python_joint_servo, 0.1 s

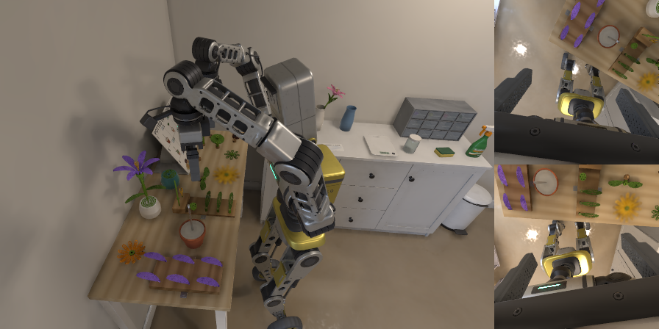R joints 163 27 -117 83 -29 110 -129, 310 -138 550, 0 0 -100, 0 -100 0, 110. L joints 160 9 -134 55 -23 115 -147, 383 128 586, 0 0 -100, 0 -100 0, 110. Torso joints 469. Base. Camera 388 655 1031, -20 -72 -66, -97 23 4
right.servo_j([2.843, 0.463, -2.047, 1.446, -0.509, 1.928, -2.243])
right.gripper.move(0.110)
left.servo_j([2.784, 0.165, -2.332, 0.956, -0.407, 2.010, -2.568])
left.gripper.move(0.110)
torso.move(0.469)
base.move(0.000, 0.000, 0.000)

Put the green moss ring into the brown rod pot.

right.servo_j([2.842, 0.467, -2.048, 1.445, -0.512, 1.930, -2.246])
left.servo_j([2.781, 0.159, -2.331, 0.949, -0.407, 2.012, -2.568])
base.move(0.003, 0.000, -0.066)
